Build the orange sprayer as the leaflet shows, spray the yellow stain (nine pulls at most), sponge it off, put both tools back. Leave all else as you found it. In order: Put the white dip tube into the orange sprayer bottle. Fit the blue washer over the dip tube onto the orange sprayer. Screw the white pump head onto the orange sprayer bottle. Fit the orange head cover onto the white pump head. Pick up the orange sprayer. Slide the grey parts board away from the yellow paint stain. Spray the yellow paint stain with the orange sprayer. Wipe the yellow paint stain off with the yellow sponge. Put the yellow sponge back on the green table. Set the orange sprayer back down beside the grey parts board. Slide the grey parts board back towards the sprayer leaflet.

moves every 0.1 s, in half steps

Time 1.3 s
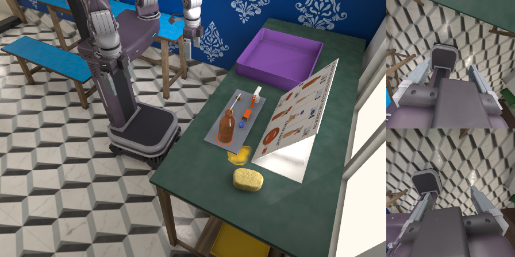C549 R435647429500600501462501407094e412555485 L501660506501600500463500407094e467566554

R499498502 L498498504
R499494502 L498496504
R498484504e499488502 L499486502e500488500
R498472504e500474500 L499474502e501474498
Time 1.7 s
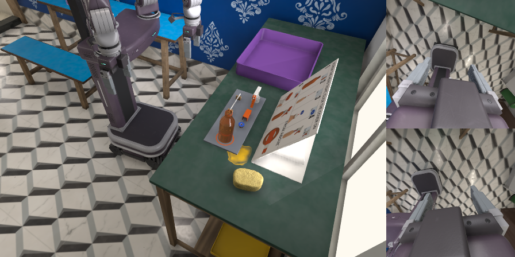C549 R435645429500600501462501407094e412554485 L501658506501600500463501407094e466565554

R498464504e501462498 L498464504e501464498
R499454502e500458500 L498454504e499458502
R499446502e498458504 L499446502e498456504
R500450504e498458504 L499450502e499458502
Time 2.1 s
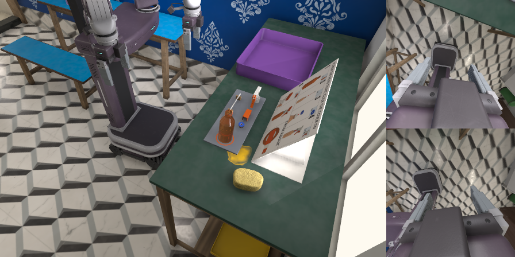C549 R435634429500600501462501407094e412545486 L501648506501600500463500407094e466556554

R500458504e499460502 L498458504e500460500
R499460502e500462500 L498460504e500460500
R499458502e500460500 L499460502e500460500
R498456504e500458500 L501458503e500460500
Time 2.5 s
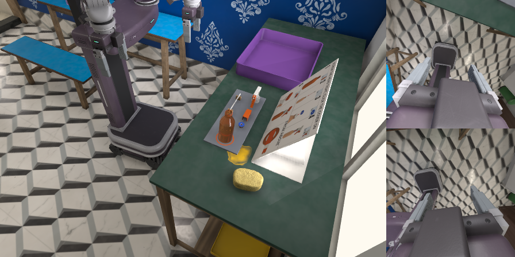C549 R435625429500600501462501407094e412536486 L501639506501600500463501407094e466547554

R498460504e500458500 L500460504e500460500
R498458504e500460500 L498458504e500460500
R498460504e500460500 L498460504e500460500
R499458502e500460500 L499460502e500460500
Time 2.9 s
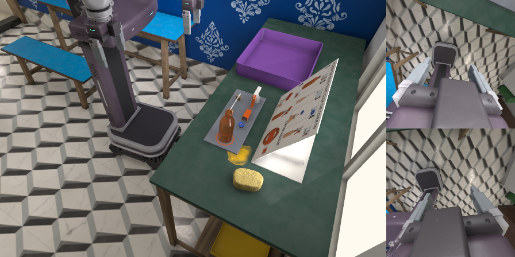C549 R435618429500600501462501407094e412527486 L501631506501600500463501407094e466538554

R499458502e500460500 L499458502e500460500
R498458504e500460500 L498460504e500460500
R498460504e500460500 L498460504e500460500
R498460504e500460500 L498460504e500460500
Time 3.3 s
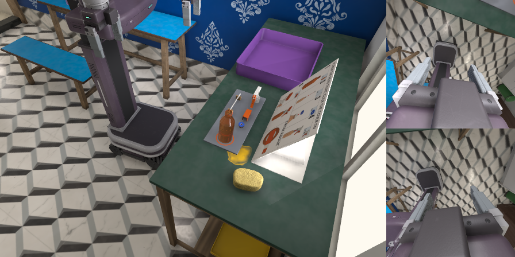C549 R435608429500600501462501407094e412518486 L501621506501600500463501407094e466529554

R500466504e501462498 L498468504e502464496
R500478504e502470496 L498478504e503472497
R498490504
hold
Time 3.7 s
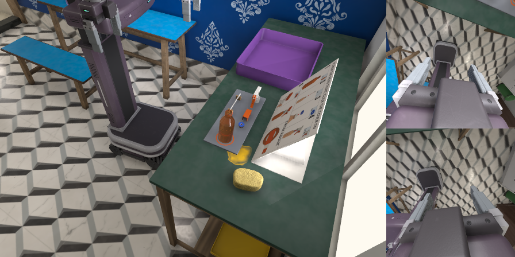C549 R435604429500600501462501407094e412512485 L501618506500600501463501407094e467523554

hold
hold
hold
hold
B502496499
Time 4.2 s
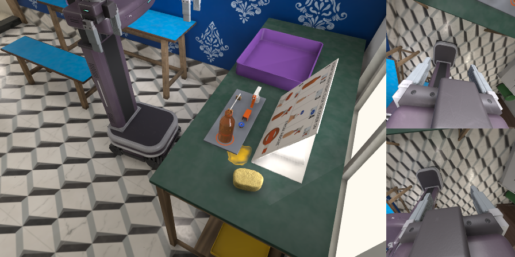C549 R435604429500600501462501407094e412512485 L501618506501600500463501407094e467523554

B506489498
B511481497
B516474496
R501502492 L501500492 B520466495
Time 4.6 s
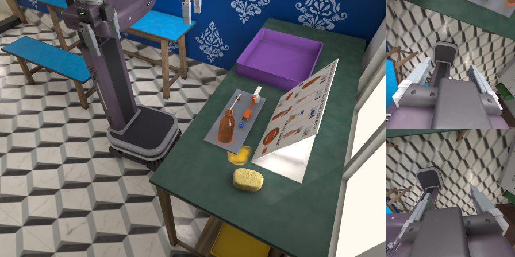C549 R435604421500600500461500408094e413512476 L502617498501600500462500407094e468523545

B523460494
B525455493
B528451492
B530446491
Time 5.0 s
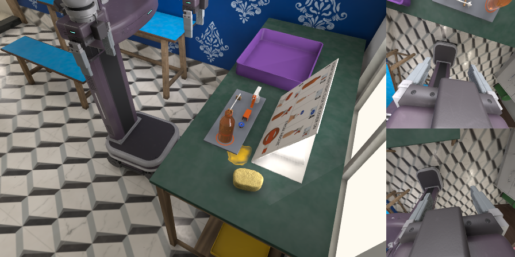C549 R436604401500600501460501408094e414512454 L503617476500600500460500408094e471523521

B532443491
B533441491
B534441490
B533442490
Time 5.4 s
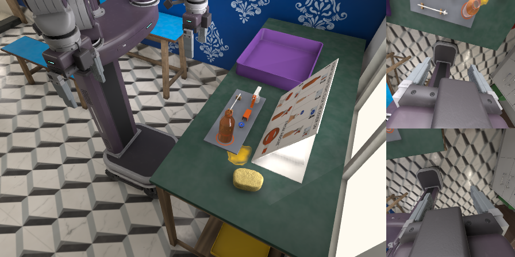C549 R435604366500600501457501410094e415512424 L505618439501600500457501409094e473523489

B533443491
B531445492
B529448492
B527452492
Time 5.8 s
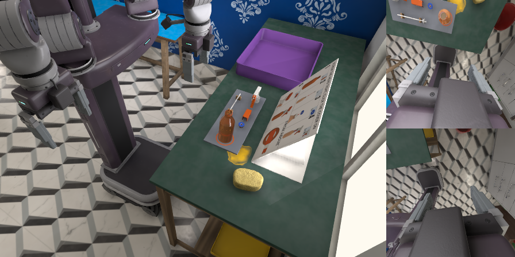C549 R433604338500600501454501411094e415512396 L505618409501600500455501411094e475523460

B524458493
B520465494
B517471495
B513478497
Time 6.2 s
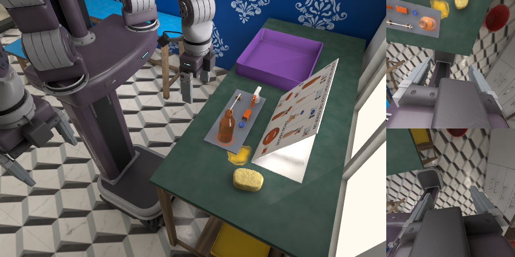C549 R431604318500600501453501412094e414512377 L505618388501600501453501412094e475523440

B508485498
B504493499
hold
hold
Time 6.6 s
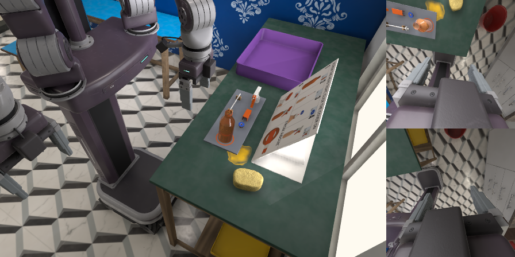C549 R431604314500600501452501412094e414512373 L505617383501600500453501412094e476523435

hold
hold
hold
hold
